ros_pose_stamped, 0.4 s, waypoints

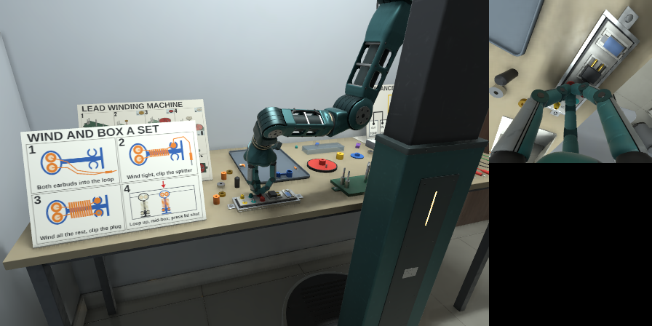R 99 365 42, 0 -1 -100, -100 -6 0, 0, tips 0 -6 153, 7 4 153, -7 4 153. Base. Camera -637 615 468, 88 -24 -40, -26 -97 1
pose: {position: {x: 0.0986, y: 0.3652, z: 0.0423}, orientation: {x: 0.729, y: -0.684, z: 0.003, w: 0.002}}
gripper: {position: 0.0000}
thumb: {thumb_x: 0.0000, thumb_y: -0.0064, thumb_z: 0.1533}
index: {index_x: 0.0073, index_y: 0.0042, index_z: 0.1527}
middle: {middle_x: -0.0069, middle_y: 0.0040, middle_z: 0.1533}
base: {forward: 0.0000, left: 0.0000, turn_left: 0.000}

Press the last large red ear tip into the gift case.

pose: {position: {x: 0.0985, y: 0.3652, z: 0.0461}, orientation: {x: 0.729, y: -0.684, z: 0.003, w: 0.003}}
thumb: {thumb_x: 0.0000, thumb_y: 0.0058, thumb_z: 0.1471}
index: {index_x: -0.0047, index_y: -0.0028, index_z: 0.1454}
middle: {middle_x: 0.0074, middle_y: -0.0042, middle_z: 0.1450}
